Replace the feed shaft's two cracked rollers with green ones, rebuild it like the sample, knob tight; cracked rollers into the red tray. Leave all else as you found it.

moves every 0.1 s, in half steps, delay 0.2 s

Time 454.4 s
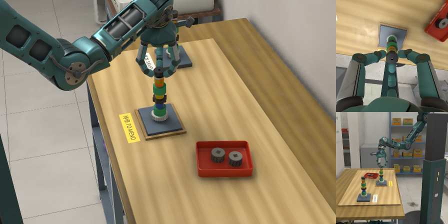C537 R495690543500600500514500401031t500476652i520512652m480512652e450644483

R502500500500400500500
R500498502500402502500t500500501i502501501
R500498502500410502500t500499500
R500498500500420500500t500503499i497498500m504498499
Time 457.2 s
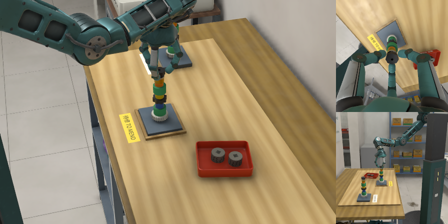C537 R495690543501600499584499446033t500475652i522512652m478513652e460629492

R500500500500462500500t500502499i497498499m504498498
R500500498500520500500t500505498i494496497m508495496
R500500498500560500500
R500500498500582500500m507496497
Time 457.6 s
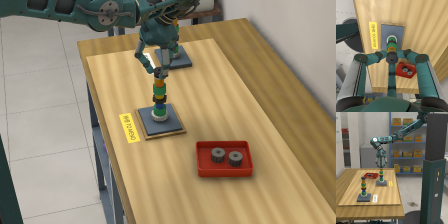C537 R495690543501600500598499482027t500478652i519511652m480511652e463623496

R500500498500594500500t500505498m507496497
R499498498502598500500t500506497i494496497m508495496
R499500498502598500500t500507497i493496497m509494496
R499500498500600500500i492495496m510494495
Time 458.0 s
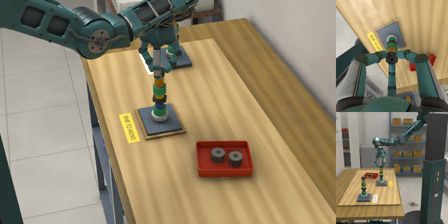C537 R495690543500600499568499427026t500478652i518510651m481511652e455638487

R499498498500600498500
R498498500500600498500
R496498499500596500500t500506497i493496497m508495496
R498498500500566498500t500502499i497498499m503498499
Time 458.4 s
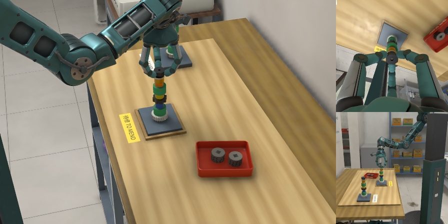C537 R495690543500600500500500400026t500479652i518510651m481511652e446647482

R498498500500526498500t500499500i501500500m499500500
Rt500499500
R498500500t500498500i501501500m499501500
R498500500498500500500i501501500m499501500
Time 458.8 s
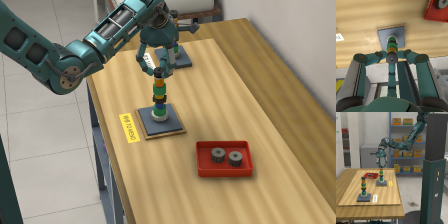C537 R495690543500600501462500408028t500477652i519511652m480511652e443649481

hold
R500500500500498500500
R500500500500466500500
R500500498500424500500
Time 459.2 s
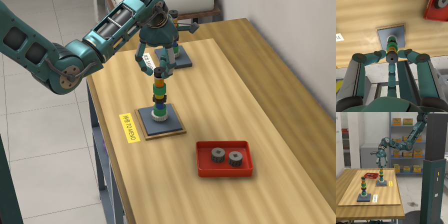C537 R495690543500600500462500408031t500476652i521512652m479512652e443649482

R500500498500404500500
R502500500500400500500m499500500
R502500500500398500500t500499500
R501500502500398500500
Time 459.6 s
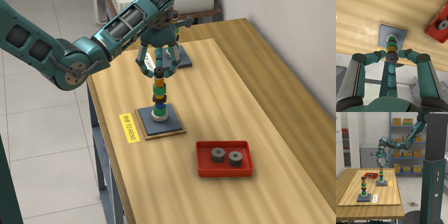C537 R495690542500600499517499401032t500476652i521512652m479512652e450644484

R501500502500400500500i501500500
R500498500500402502500t500500501i500500501m501499501
R498498500501434502500t500504501i497498501m504498501
R500498500502476500500m504498500
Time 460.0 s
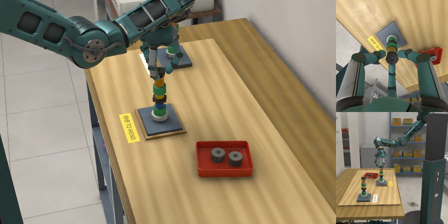C537 R495690543500600499586499449033t500475652i521512652m479512652e460631491

Rt500505500i495497500m506497500
R500500500498504500500i499500499m501499499
R500500500498532500500t500510495i487493493m513492493
R500502500500566500500t500520489i474485483m526485483
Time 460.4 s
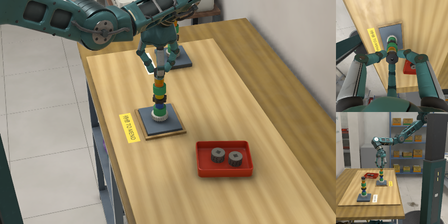C537 R495690543500600500591500459027t500478653i519511653m481511654e461628493

R500500498502584500500t500529483i464479473m537479472
R499498498502588500500m536479472
R499498498500588500500t500527484
R499498498500588500500i466481475
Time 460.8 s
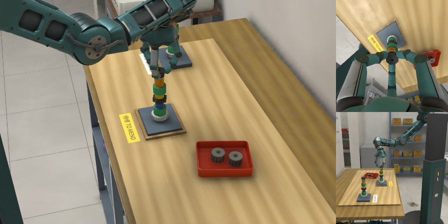C537 R495690543500600500560500420023t500481652i517510652m482510652e454639486

R497498497500574498500
R497498497500556498500
R497498497500548500500
R497498497500546500500
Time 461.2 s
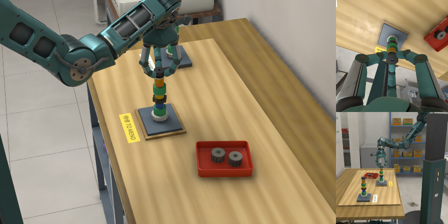C537 R495690543500600500506500400023t500481652i517510652m482510652e447646482

R496498499500546500500
R496498499498546500500
R496498499499548498500
R496498499500546498500
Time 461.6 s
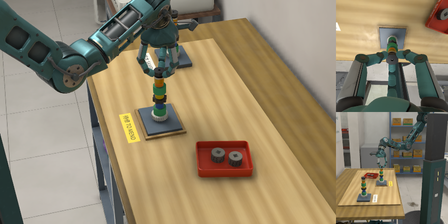C537 R495690543499600500471500404023t500481651i517510652m482511652e443649482

R496498501500532500500
hold
Ri467482476m534481474
hold
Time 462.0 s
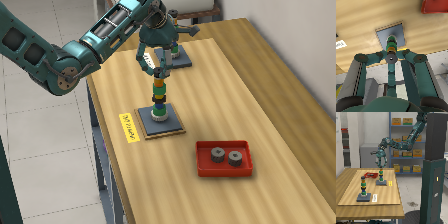C537 R495690542500600500447500415023t500479652i517510651m483510652e441650482

Rt500525487i471484481m530483479
Rt500511495i487493493m514492493
R501498504500500500500t500499500i500500501m500500501
Rt500499500i501500500m499500500
R501498504498498500500t500501500i499500500
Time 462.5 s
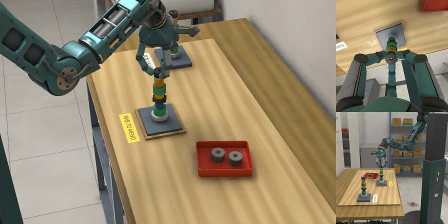C537 R495690542500600500447500415024t500478652i517510652m483510652e441650482

R501490502t500500499i499499499
R500474502t500498500i501500499m499501499
R500446500t500490500i507504499m492505499
R497424495500498500500t500486500i513508499m486508499
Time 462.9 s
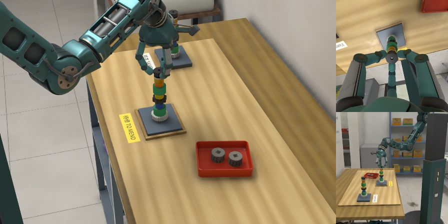C537 R495688543500600500448499414029t500477652i520511653m481511653e442649482

R486422482500492500500t500483500i516509500m484509500
R471436468500486500500t500486500i515508500m486508500
R469458466500486500500
R476480472498488501500
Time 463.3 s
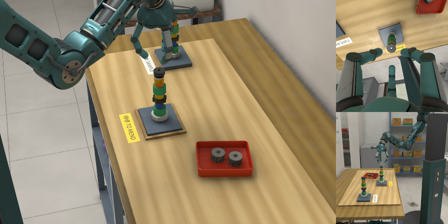C537 R492673541500600500452500412060t500461652i533519652m467519652e443648483

R486492482498492501500
hold
hold
hold
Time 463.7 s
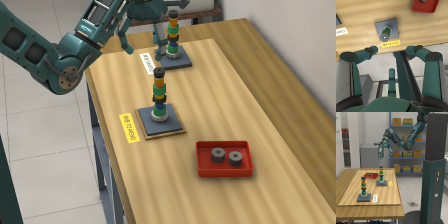C537 R488668535500600500459500409074t500455652i539523652m461522652e442649482

hold
hold
hold
hold
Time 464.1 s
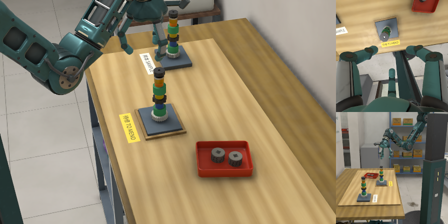C537 R488669535500600500459500409074t500455652i539523652m461523652e442649482

hold
hold
hold
hold
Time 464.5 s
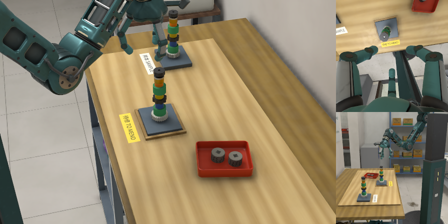C537 R488669535500600500459500409074t500455652i539523652m461523652e442649482

hold
hold
hold
hold
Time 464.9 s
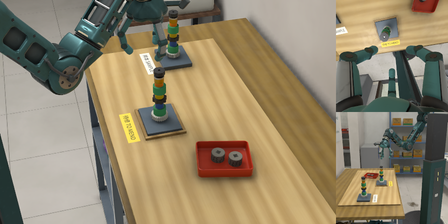C537 R488669535500600500459500409074t500455652i539523652m461523652e442649482

done
